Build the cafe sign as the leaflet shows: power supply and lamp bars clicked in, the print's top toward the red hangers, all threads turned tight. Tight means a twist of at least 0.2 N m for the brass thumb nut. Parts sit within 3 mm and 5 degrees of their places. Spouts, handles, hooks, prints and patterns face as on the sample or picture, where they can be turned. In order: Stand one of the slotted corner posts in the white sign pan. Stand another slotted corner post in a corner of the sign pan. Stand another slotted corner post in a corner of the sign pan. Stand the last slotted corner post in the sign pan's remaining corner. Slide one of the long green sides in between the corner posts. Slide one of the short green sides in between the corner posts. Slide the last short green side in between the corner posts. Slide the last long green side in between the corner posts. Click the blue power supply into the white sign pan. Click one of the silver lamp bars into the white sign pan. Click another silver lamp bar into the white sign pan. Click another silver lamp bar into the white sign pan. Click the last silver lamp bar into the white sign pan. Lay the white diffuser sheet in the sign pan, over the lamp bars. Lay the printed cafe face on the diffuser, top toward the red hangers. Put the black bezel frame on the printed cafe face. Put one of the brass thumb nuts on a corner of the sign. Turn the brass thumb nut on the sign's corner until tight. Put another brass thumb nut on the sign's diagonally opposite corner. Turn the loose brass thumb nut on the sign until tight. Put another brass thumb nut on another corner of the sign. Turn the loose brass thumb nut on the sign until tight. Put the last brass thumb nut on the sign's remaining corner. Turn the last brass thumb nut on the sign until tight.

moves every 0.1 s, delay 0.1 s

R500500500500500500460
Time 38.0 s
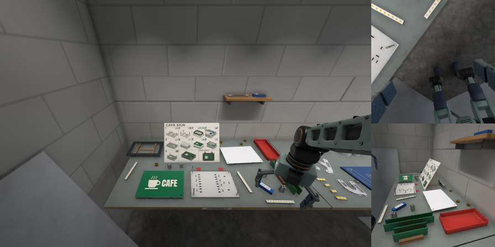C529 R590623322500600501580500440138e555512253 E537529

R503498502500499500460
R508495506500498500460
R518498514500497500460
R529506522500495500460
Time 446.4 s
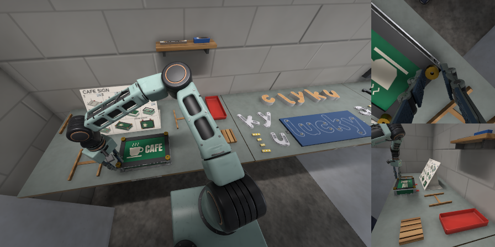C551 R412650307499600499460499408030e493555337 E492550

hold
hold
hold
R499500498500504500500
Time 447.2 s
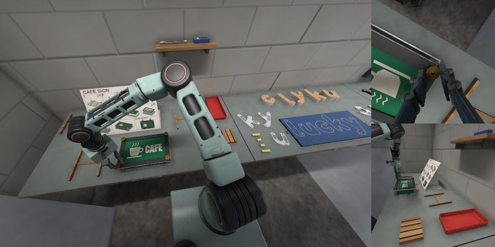C551 R412651307499600500433499426024e492553336 E492550

R499500498499556500500
R498500498499556500500
R498500498499557500500
R498500498499558500500e493485487
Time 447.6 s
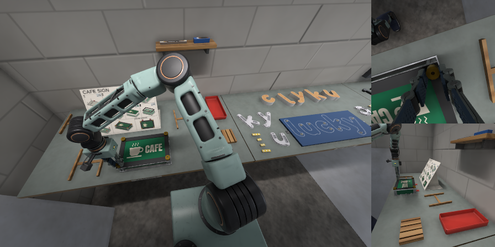C551 R413650308499600501400499500024e491546332 E492550

R497500498500557500500
R497500498500557500500
R497500498499556500500e493488485
R497500498499556500500
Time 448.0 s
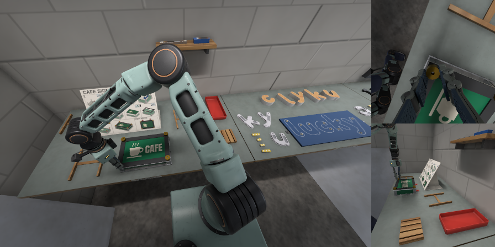C551 R413651308499600502434498575024e488539325 E492550

R497501499499557500500
R497501499500557500500e493488485
R497501499500557501500
R497501500500557501500
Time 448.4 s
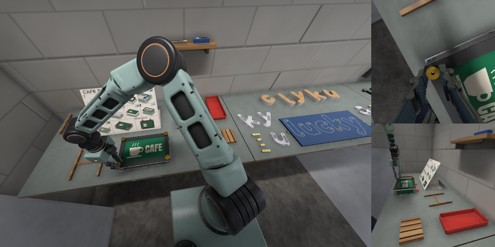C551 R413650307501600501511499599024e485534319 E492550

R497501500500557500500
R497501500500556500500e494491484
R498501501500557500500
R498501501501557500500
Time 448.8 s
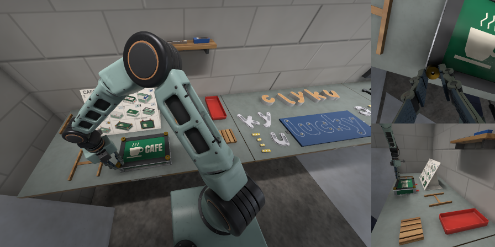C551 R413650307501600500581499559024e483529312 E492550

R498501501501557500500
R499501501501557500500e494493484
R499501501501557500500
R499501501500557499500
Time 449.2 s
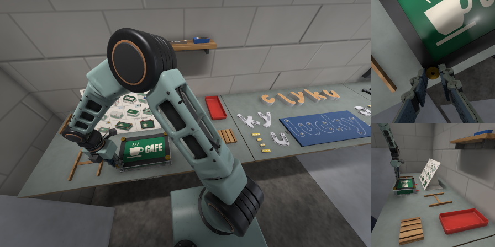C551 R412650307500600499598499479024e480526304 E492550

R500501501500556499500
R500501501501556499500
R500501501501556499500
R501501501500552499510
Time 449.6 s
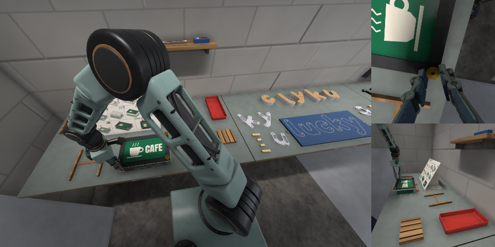C551 R412650307500600499549499413024e477523296 E492550

R501501501500535500508e493497483
R500501500501514500500
hold
hold
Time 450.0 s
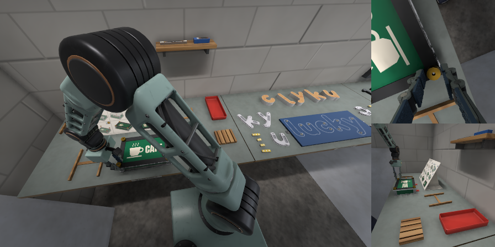C551 R412651307499600499499499400032e475522290 E492550

hold
hold
hold
R500500500499478500500
R500500500499456500500
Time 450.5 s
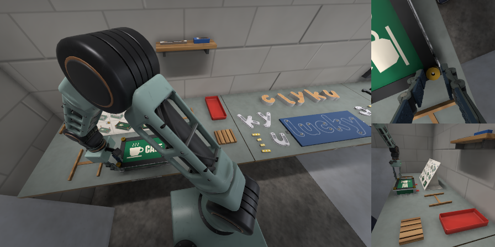C551 R412651307499600499500499400032e475522290 E492550

R500500501500448500500
R500500500500448500500
R500500499500448500500
R500500500500447501500
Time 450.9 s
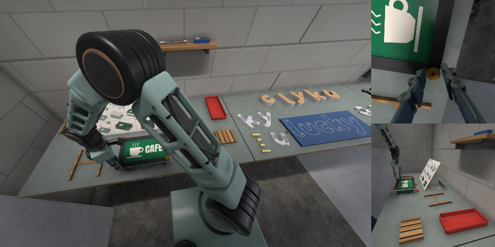C551 R412651307500600499564499423032e477523295 E492550

R500500500500447501500
R500500500500448500500
R499500500500448500500e506507518
R499500500500448500500
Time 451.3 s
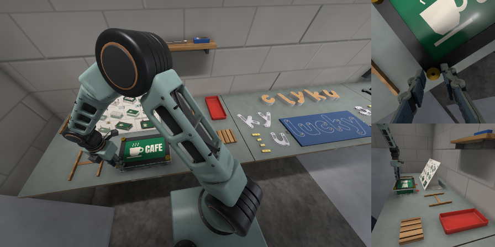C551 R412651307500600500600500492032e479525301 E492550

R500500500500448500500
R500500500500447500500
R500500500500447500500
R500500500500448500500e508510519
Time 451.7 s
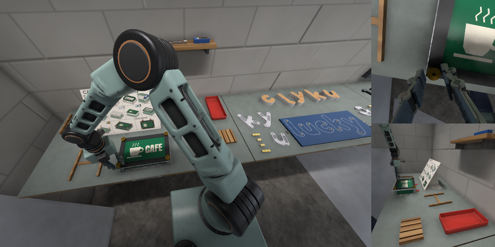C551 R412651307500600501576499565032e482527308 E492550

R500500499500448500500
R500500500500448500500
R500500500500448500500
R500500500500448500500
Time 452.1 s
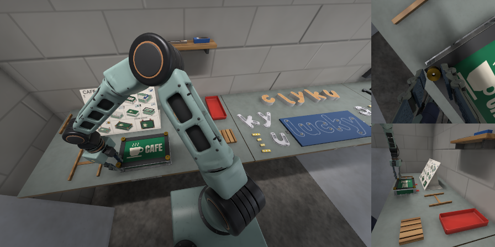C551 R412650307500600501508499600032e485531316 E492550

R500500500500447500500e507513518
R500500499500451500500
R500501500500470500500
R500500500500489500500
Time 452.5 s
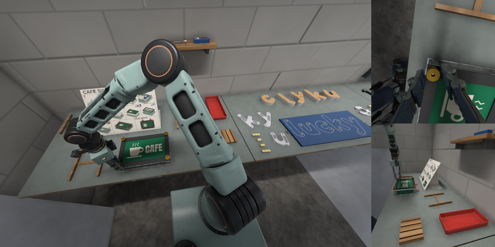C551 R412651307499600501437499578032e487537322 E492550

R500500500
R500500500500500500467
hold
hold
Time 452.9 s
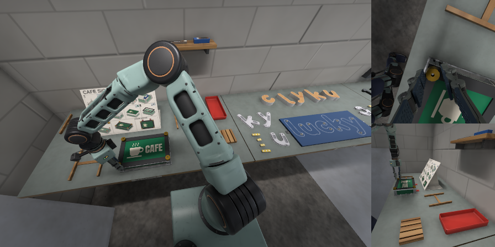C551 R412651307499600501429499571032e488537323 E492550

hold
hold
hold
R499500501500504500500
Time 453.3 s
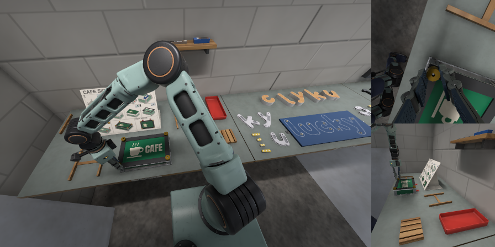C551 R412651307499600501429499571025e487537323 E492550

R499500501500522500500
R499500501500541500500
R500500501500551500500e495489486
R500500500500553500500
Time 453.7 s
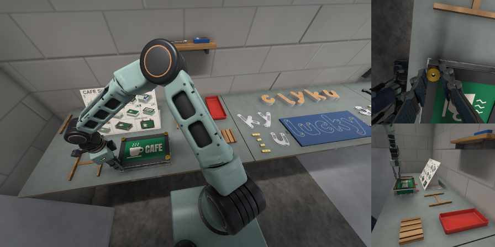C551 R412651307499600501454499589024e486535320 E492550

R500500500500553500500
R500500500500552500500
R500500500500553499500
R500501499499552499500e494493487
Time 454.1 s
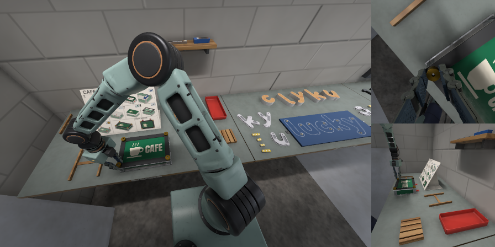C551 R412651307500600501531499595024e484530313 E492550

R500501499500552500500
R500501499500551500500
R500501499500551500500
R500501498500552500500e495495486
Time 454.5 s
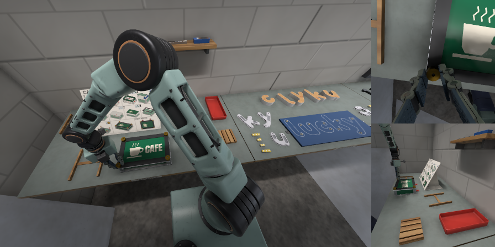C551 R412651308501600500589499546024e481527307 E492550

R500501498500552500500
R499501498500552500500
R499501498500552500500
R499501498500552500500
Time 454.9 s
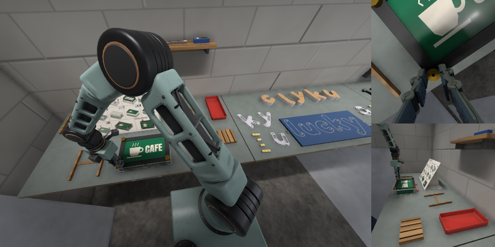C551 R412650307500600500595500470024e479524300 E492550

R499501499500552500500
R499501500500549499500
R500501500500532499500e497500494
R500501500500513500500
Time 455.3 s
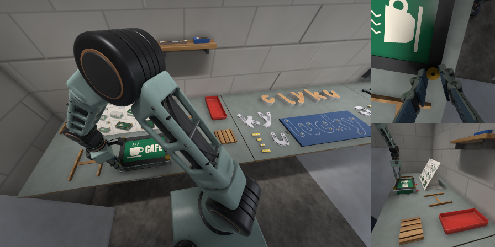C551 R412650307500600499550499413025e476522293 E492550

hold
hold
R501501501500501500510
R501501501500501500508
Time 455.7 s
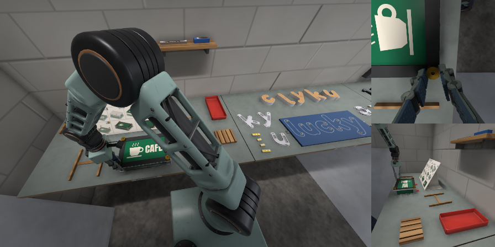C551 R412650307499600499541499409024e476522293 E492550

hold
hold
hold
hold
R499493500500500500512
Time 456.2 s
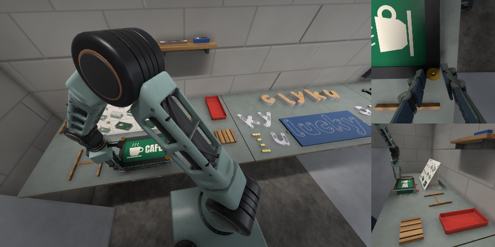C551 R412651307499600499540499408033e476522293 E492550

R499484500
R500467500
R500454500
R500447500
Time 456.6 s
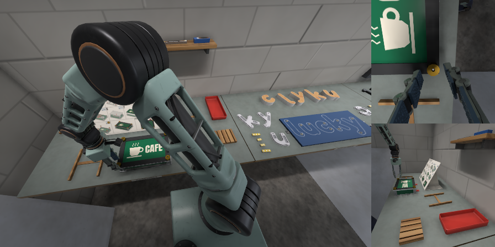C551 R412643307499600499540499408045e480519291 E492550

R500450500
R499462500
R500478500
R500492500
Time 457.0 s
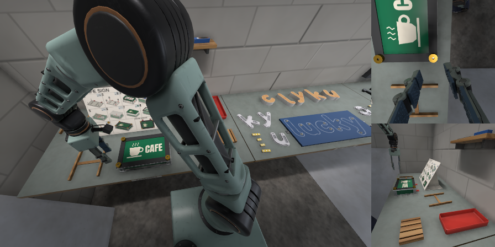C551 R412623307499600499540500408045e488512287 E492550

R500498500
hold
hold
hold
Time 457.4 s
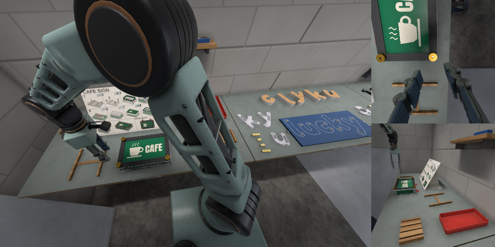C551 R412620307499600499540499408045e488512286 E492550

hold
hold
hold
hold
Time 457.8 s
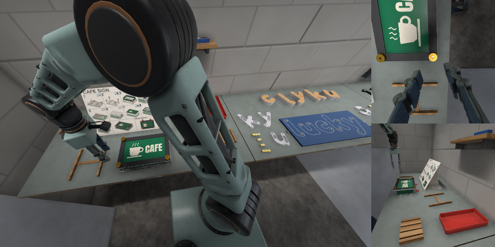C551 R412620307499600499540499408045e488512286 E492550

hold
hold
hold
hold
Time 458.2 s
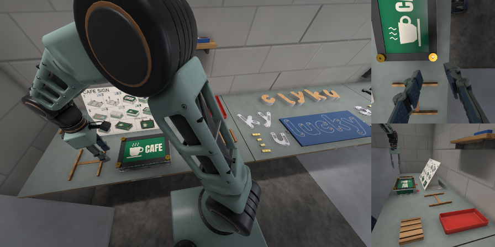C551 R412620307499600499540499408045e488512286 E492550

done
